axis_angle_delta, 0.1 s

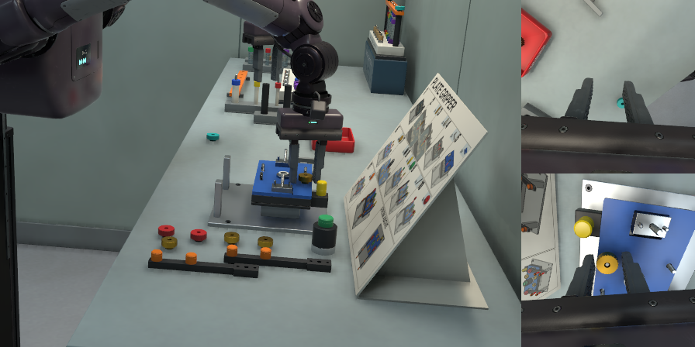R 569 -68 80, 0 0 -100, -96 -30 0, 33. L 441 304 182, 0 0 -100, -74 -67 0, 36. Base. Camera 653 -1411 525, -12 94 -32, 99 14 6

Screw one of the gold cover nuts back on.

right position: 0.0 0.1 0.0; rotation: 0.93 0.37 0.01 0.5; gripper: 0.0
left position: 0.0 0.0 0.0
base: 0.0 0.0 0.0
